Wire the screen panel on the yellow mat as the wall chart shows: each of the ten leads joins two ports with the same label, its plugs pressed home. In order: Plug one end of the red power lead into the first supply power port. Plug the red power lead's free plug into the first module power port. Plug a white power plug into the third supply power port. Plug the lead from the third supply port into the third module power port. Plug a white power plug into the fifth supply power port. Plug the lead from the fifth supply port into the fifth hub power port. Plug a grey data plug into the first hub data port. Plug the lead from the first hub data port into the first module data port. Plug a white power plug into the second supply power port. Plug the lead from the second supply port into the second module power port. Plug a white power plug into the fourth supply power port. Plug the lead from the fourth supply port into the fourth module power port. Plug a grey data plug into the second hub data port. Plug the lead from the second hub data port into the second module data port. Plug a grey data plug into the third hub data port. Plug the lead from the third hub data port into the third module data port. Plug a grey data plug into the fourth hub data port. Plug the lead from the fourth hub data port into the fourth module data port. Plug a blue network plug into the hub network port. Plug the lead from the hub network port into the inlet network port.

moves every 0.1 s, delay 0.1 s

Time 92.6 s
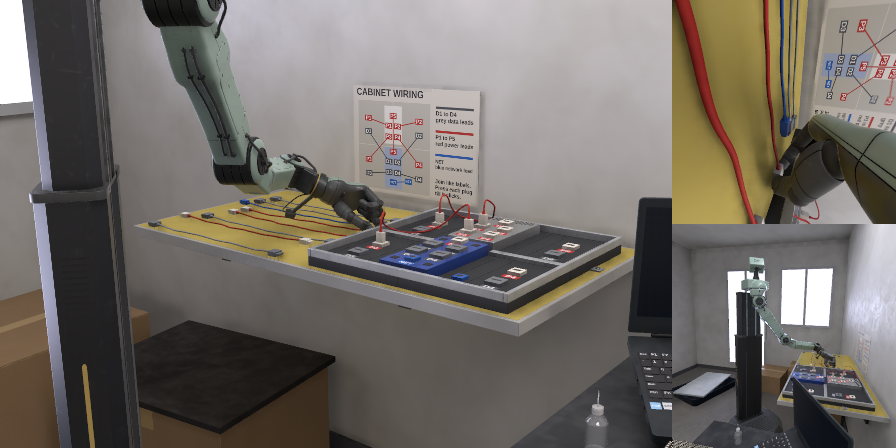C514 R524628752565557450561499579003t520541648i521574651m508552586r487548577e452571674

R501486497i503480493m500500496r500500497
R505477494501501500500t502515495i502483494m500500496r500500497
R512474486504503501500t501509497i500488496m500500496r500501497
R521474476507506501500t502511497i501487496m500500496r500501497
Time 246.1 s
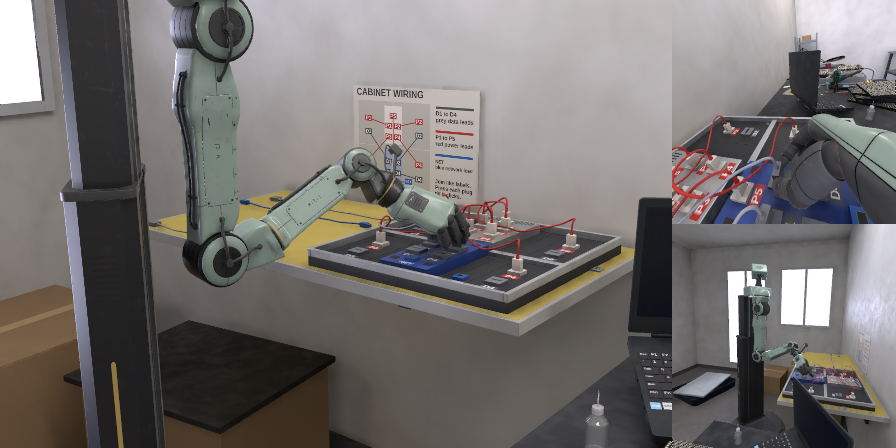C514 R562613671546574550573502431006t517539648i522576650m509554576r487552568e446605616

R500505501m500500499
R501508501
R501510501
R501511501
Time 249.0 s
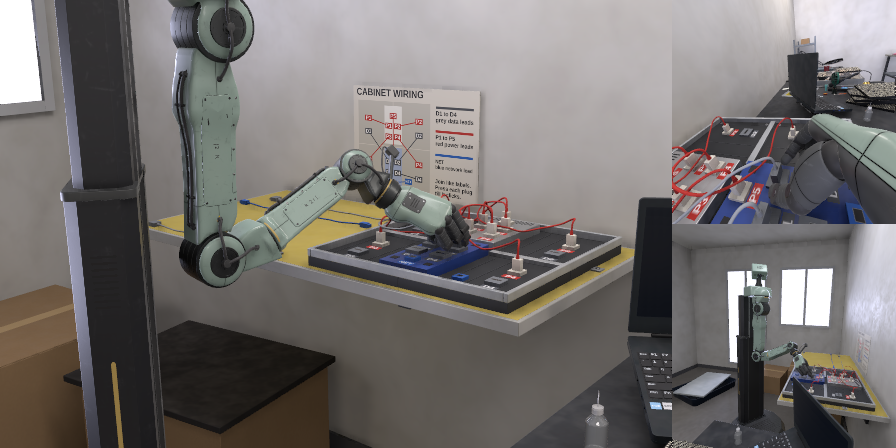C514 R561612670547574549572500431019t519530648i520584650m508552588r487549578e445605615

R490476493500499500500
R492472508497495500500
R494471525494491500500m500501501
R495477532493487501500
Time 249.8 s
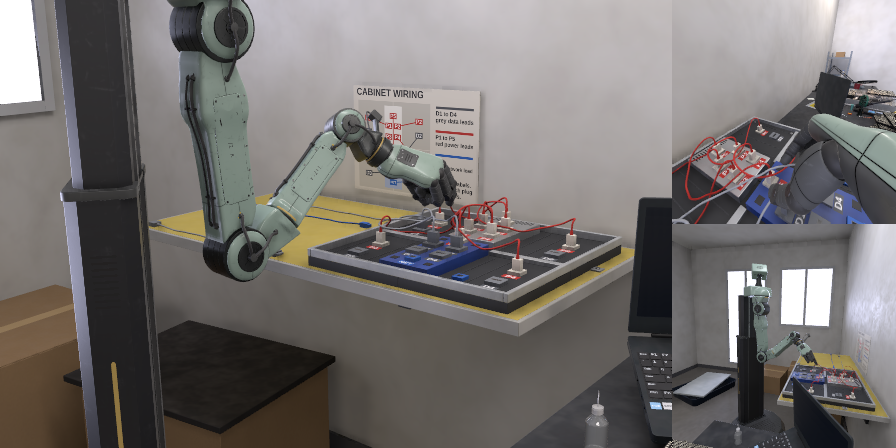C514 R555595683535581548587492451020t519529648i520584650m508553590r487548579e455605622

R496495535492484501500
R496496535492484500500
R495496535492484500500
R495497534492485501500
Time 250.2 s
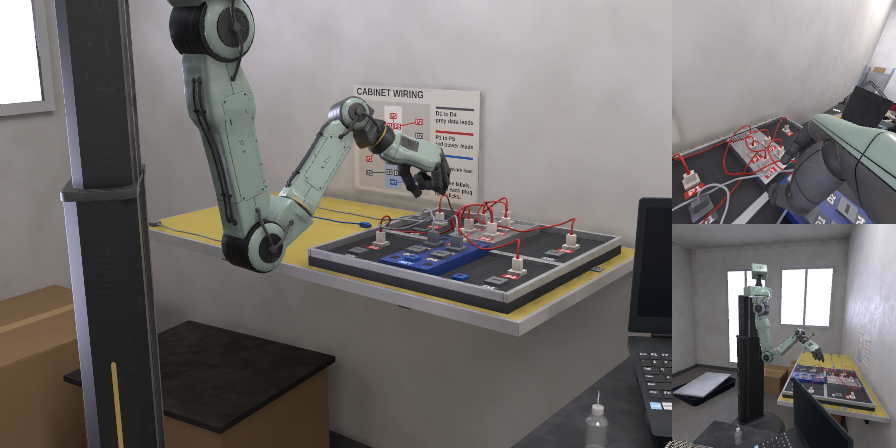C514 R552592700522588543597487477020t519529648i520584650m508553590r487548579e462603631

R495499534491485501500
R496499535491484501500
R495500535492484501500
R495500534492484501500
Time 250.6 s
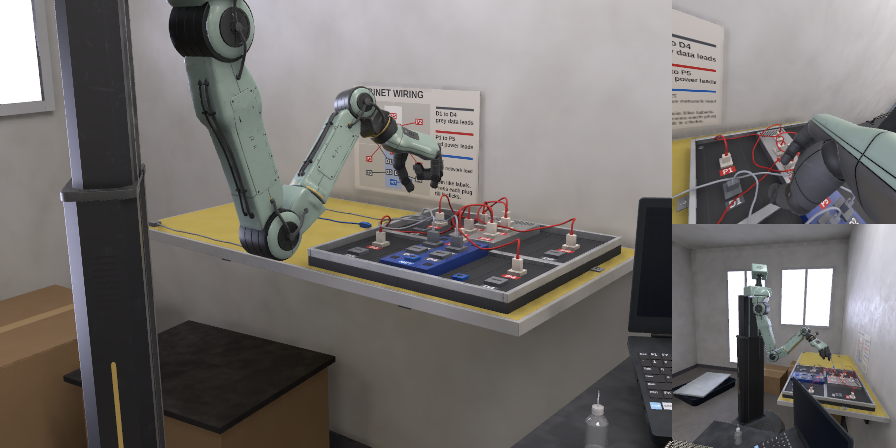C514 R549592715511593534599487503020t519529648i520584650m508553590r487548579e469600641

R495501534492485501500
R495501535492485501500
R495502535492484500500
R495504535492484500500
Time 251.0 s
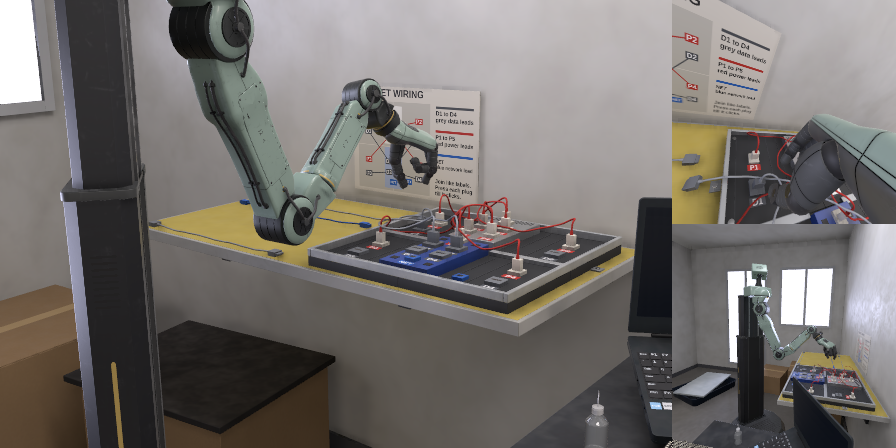C514 R546593731503597522596490528020t519529648i520584650m508553590r487548579e475596651

R494506535492485501500
R495508534492485501500
R495512531492485501500
R496520525494487500500
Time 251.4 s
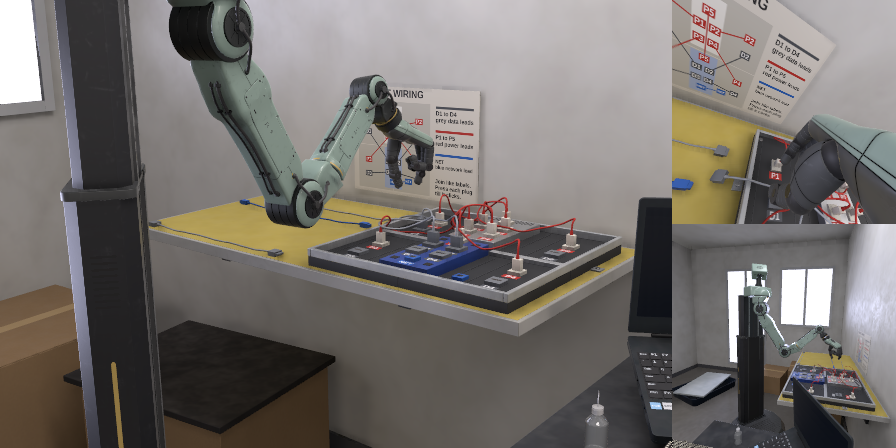C514 R544596745498600509586497550020t519529648i520584650m508553590r487548579e480590662

R497527518496491500500
R498524509498495500500
R500518502500498500500
R500511499
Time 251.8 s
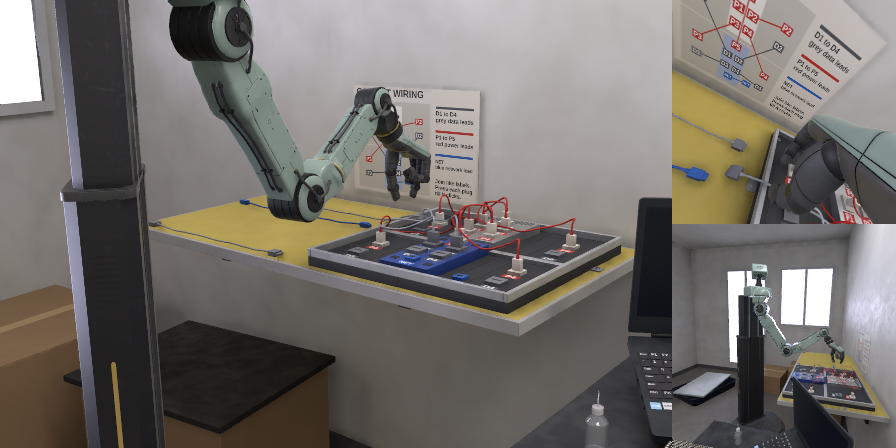C514 R543606752497600502579501561020t519529648i520584650m508553590r487548579e481588665

R500505499
hold
hold
hold
hold
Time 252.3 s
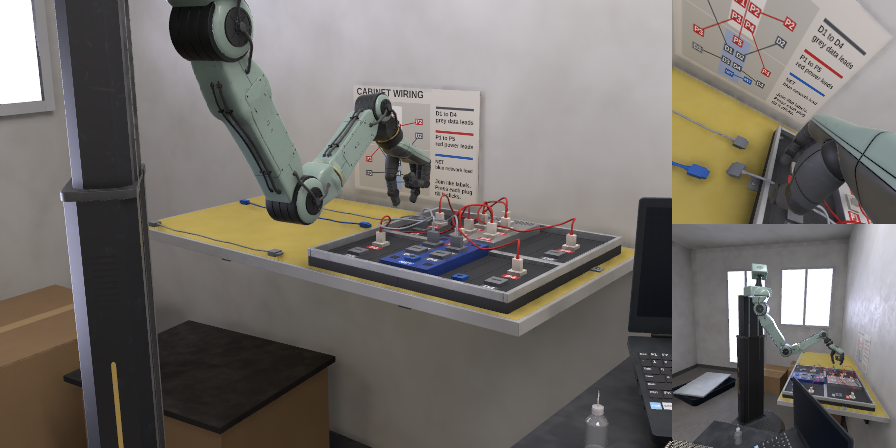C514 R543609752497600503579501561020t519529648i520584650m508553590r487548579e480589664

hold
R497504504
R493509509
R488516516
R484522520499499500500
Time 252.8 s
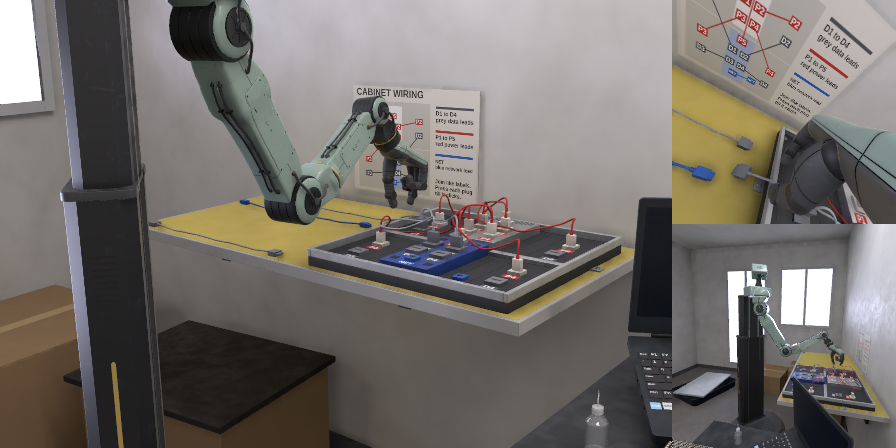C514 R541611754497600503579501561020t519529648i520584650m508553590r487548579e479589664

R484525520
R488525516
R494520508
R498514502
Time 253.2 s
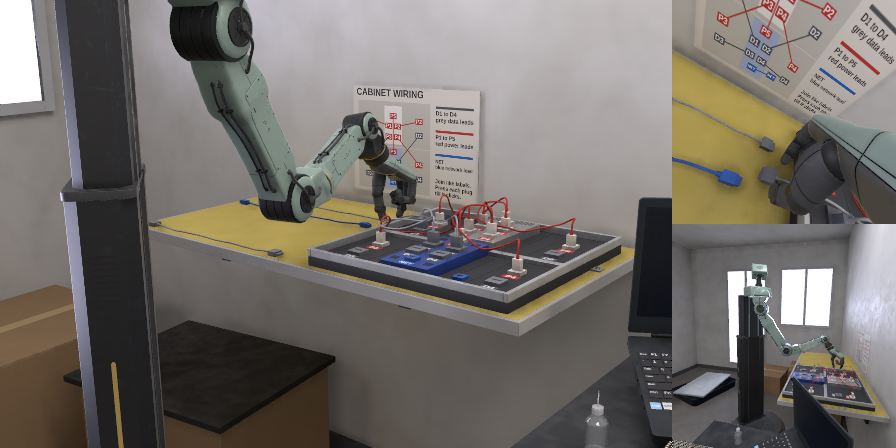C514 R534622762497600501579502562020t519529648i520584650m508553590r487548579e476589667

R499510500
R500507500
R500503500
hold
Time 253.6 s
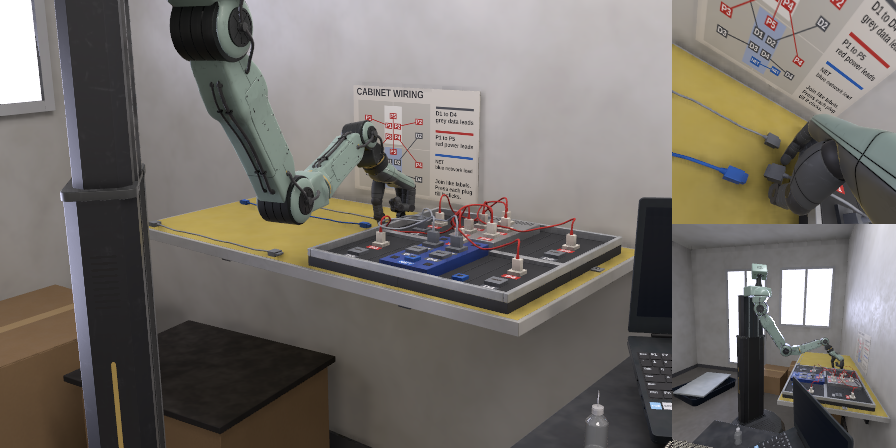C514 R534626762497600502579501561020t519529648i520584650m508553590r487548579e475589666

hold
Rt500503500i500496500
Rt500504500i501494500
Rt500504500i501494500
Rt500504500i501494500
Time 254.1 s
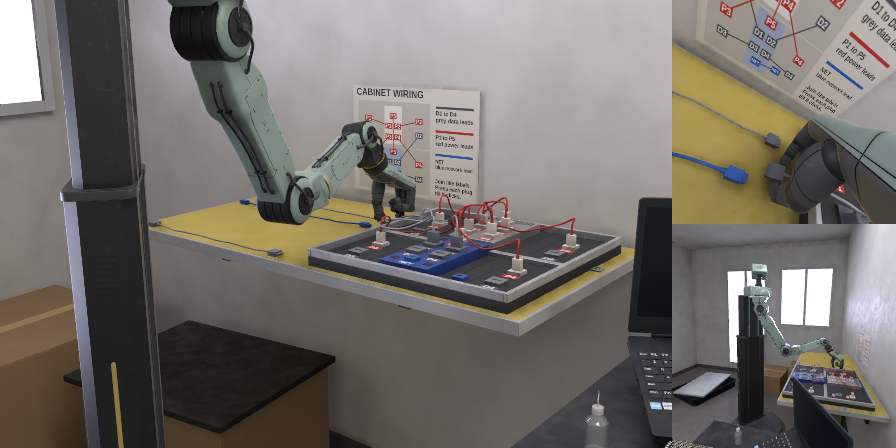C514 R534626763497600502579501562014t520532648i520579650m508553590r487548579e475589666

Rt500503500i500495500
Rt500503500i500494500
Rt500503499i500496498m500500499
Rt501510497i502490496m500500496r500500497
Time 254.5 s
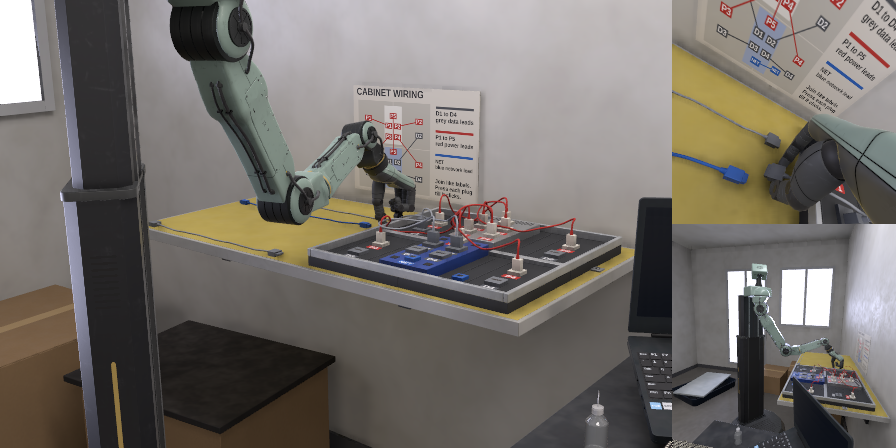C514 R534626763497600502579501562011t520534649i521575651m508553590r487548579e475589666

Rt502517495i503484494r500500496
Rt501517495m500500496
R500497500m500500496r500500497
R500491500i502484495m500500496r500500497
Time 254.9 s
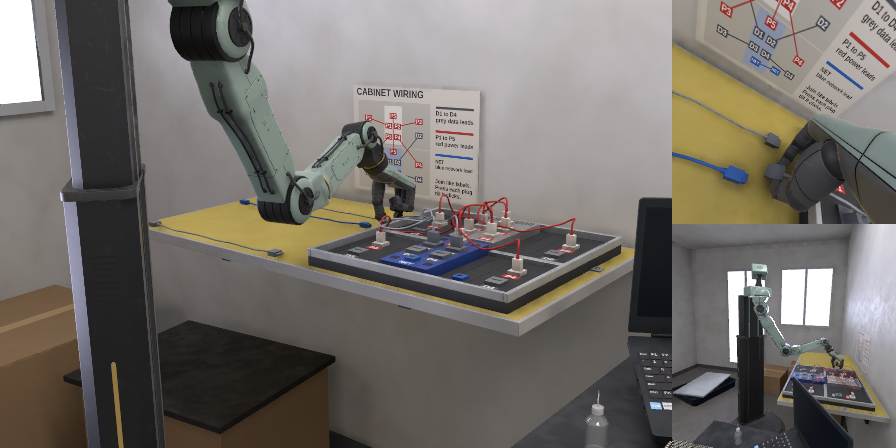C514 R534626762497600502579501562009t520536648i521574649m508553585r487548576e475589666

R500483498t502516496m500500496r500500497
R500476494500499499500m500500496r500501497
R499472483500498498500m500500496r500501497
R498472468500495497500
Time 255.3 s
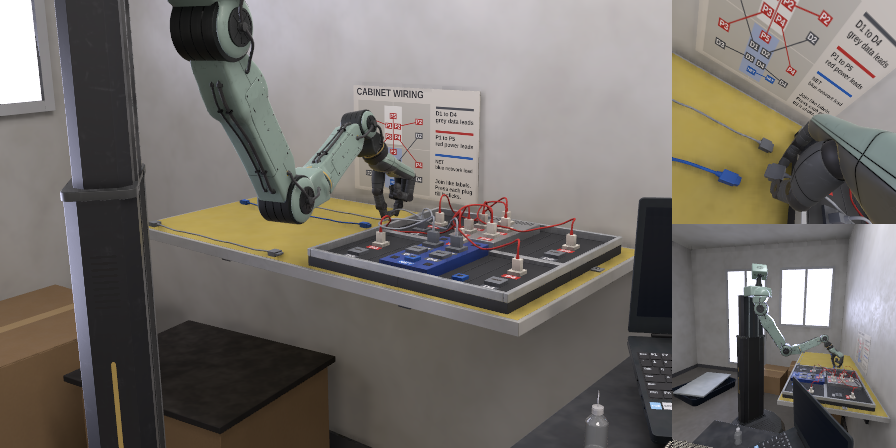C514 R534617761499600502578500562009t519536648i521574650m508553580r487549572e476589666

R497474458499491495500m500501497r500501497
R497477453499488492500
R497480451499485490500
R498483450498485490500m500500499r500502499
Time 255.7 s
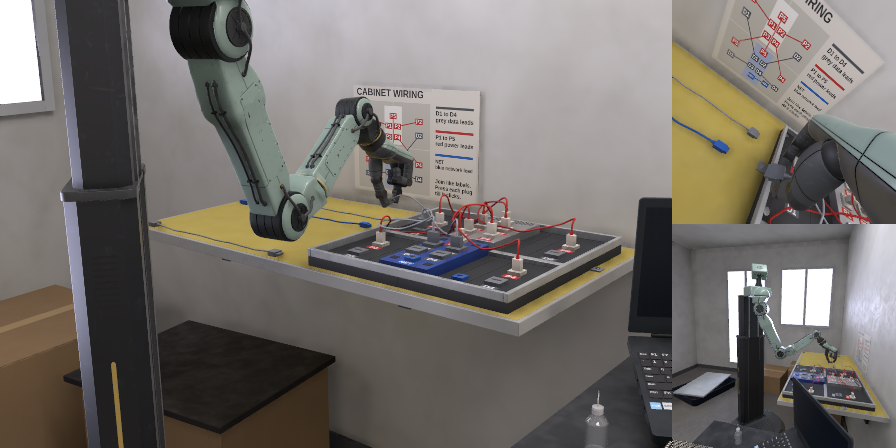C514 R533606742509600503568492573009t519536648i521574650m508554576r487550568e473595655

R499485450498485490500
R500486450498485490500
R503487449499485490500
R506489449499484491500
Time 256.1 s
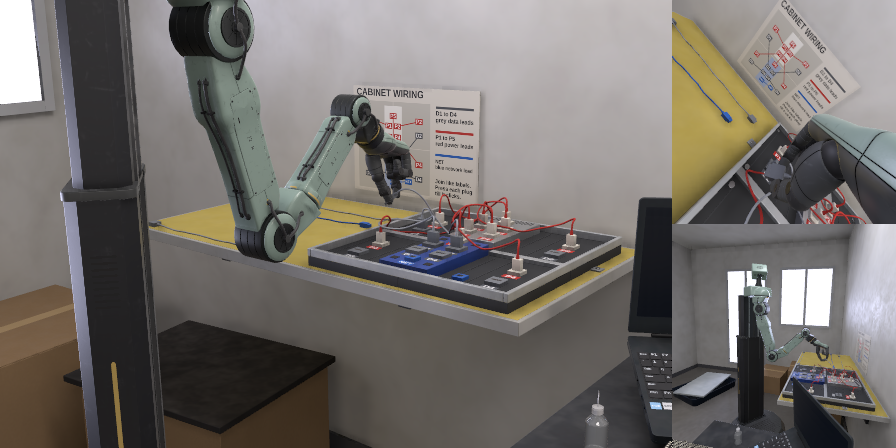C514 R534600723522597505550484585009t519536648i521574650m508554576r487552568e467601639

R508491450498485491500
R511493451498485490500
R513494453498486490500
R516496455499487491500
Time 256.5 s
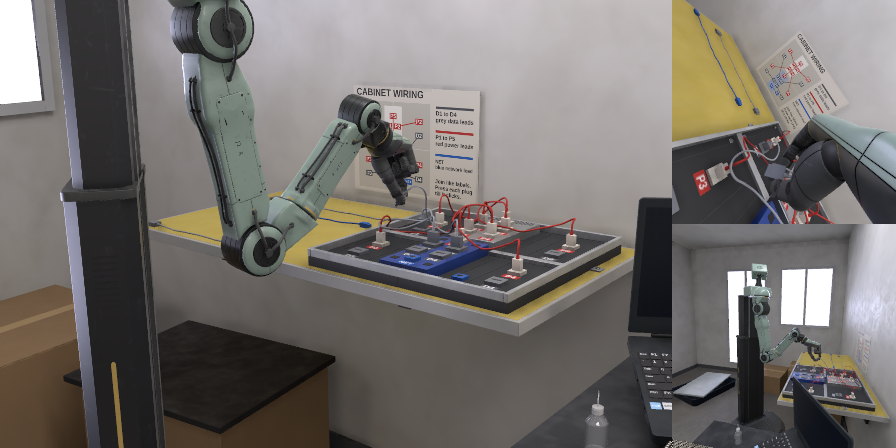C514 R538595699536592512522479595009t519536648i521574650m508554576r487552568e462604627

R518498457499487492500
R520500458498487492500
R522501459498487491500
R527502460499486490500
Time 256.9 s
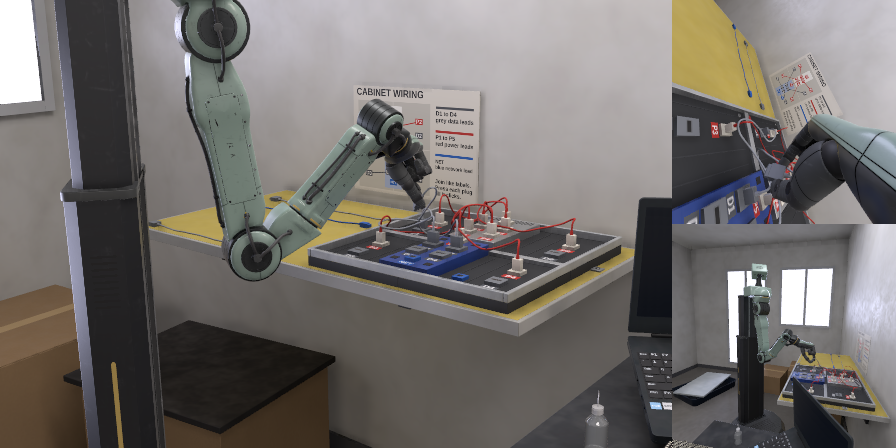C514 R546593681546587520499478598009t519536648i521574650m508554576r487552568e462604622

R533503461499485490500
R540505466498485490500
R545507473498485490500
R548508484499485490500
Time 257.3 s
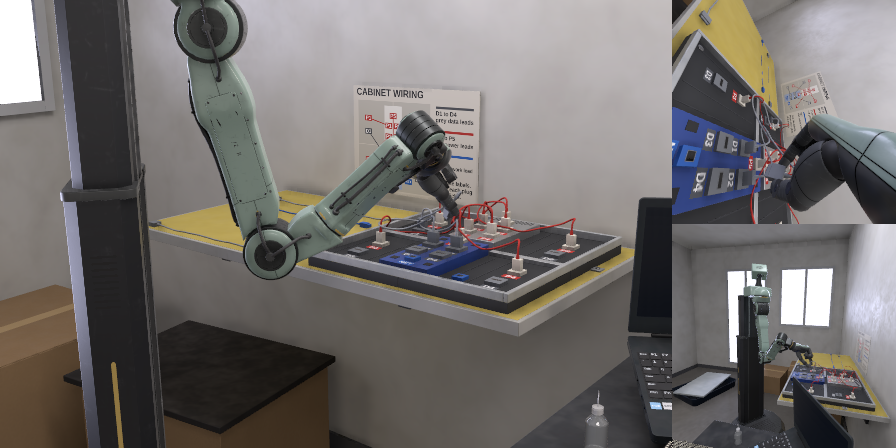C514 R562595665553579530473481595009t519536648i521574650m508554576r487552568e472602619

R549509493499486490500
R550509502499486490500
R549510509499485490500
R546510513498486490500
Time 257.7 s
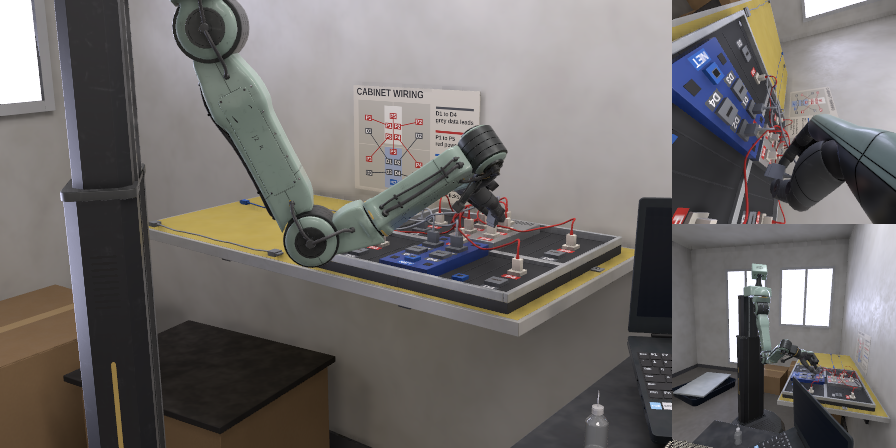C514 R584598664556571543450488585009t519536648i521574650m508554576r487552568e491596617

R542510514499487490500
R539510514499489491500
R535510513499491493500
R533510513499492494500
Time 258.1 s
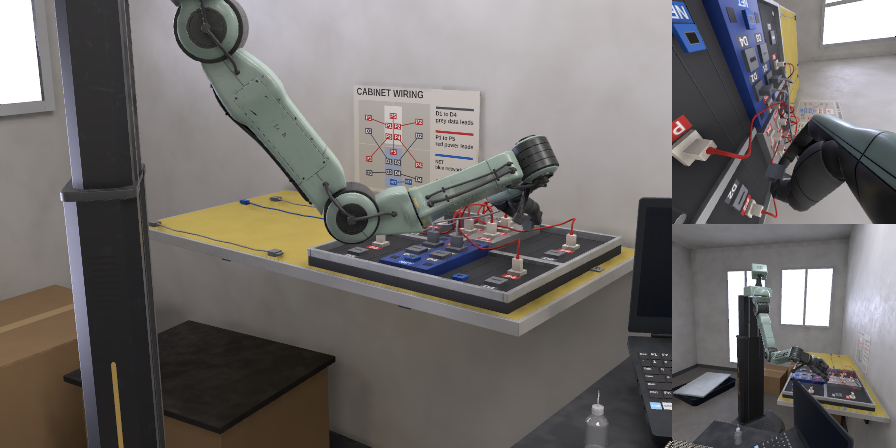C514 R602603671555564554433497574009t519536648i521574650m508554576r487552568e509586618

R530513512499494495500
R526518511499497496500
R521520509500499498500
R512518507
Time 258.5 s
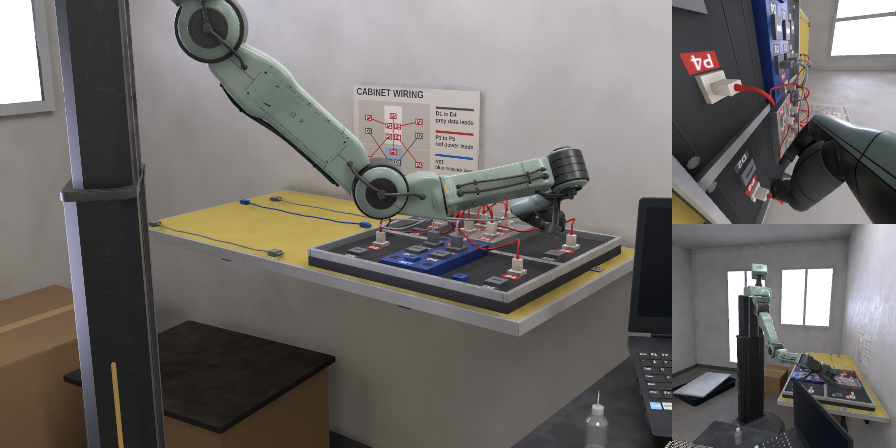C514 R615609676555560558426501568009t519536648i521574650m508554576r487552568e522575621

R504515504499500500500
R500510502
hold
R500501500
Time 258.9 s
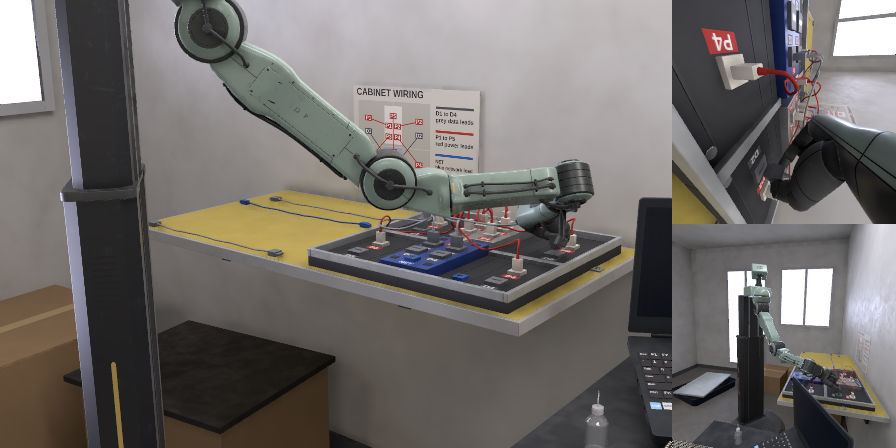C514 R617615678554560559426501567009t519536648i521574650m508554576r487552568e525571622

hold
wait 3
R500501500501502500500t503516495i502485495
R500502501501504500500
R499503501501505501500
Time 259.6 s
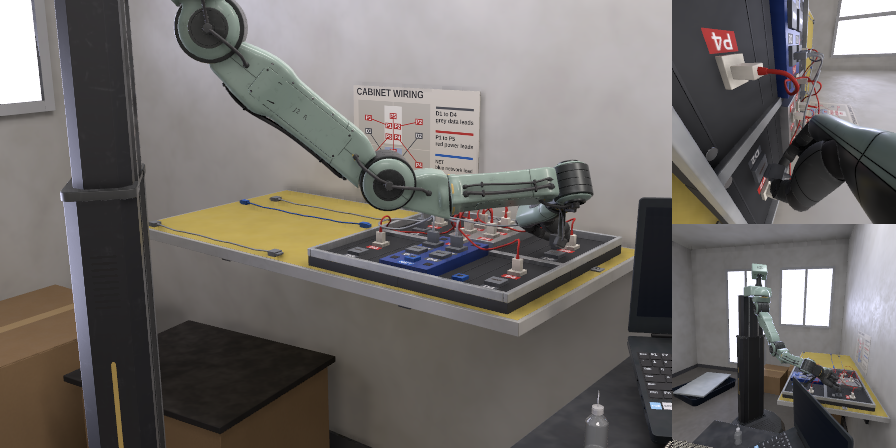C514 R617615678555560558427501568009t519536648i521574650m508554576r487552568e525572622

R499503501502504501500
R500502501
R500502500500501500500
R500502500
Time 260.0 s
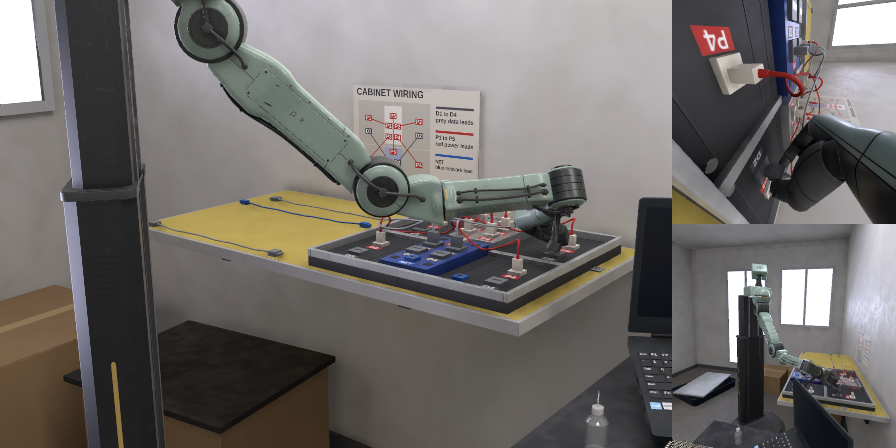C514 R617616678557560556431499572009t520536648i521574650m508554576r487552568e522575622

R500503500
R500503500501501501500
R500503500
R500503500501501501500
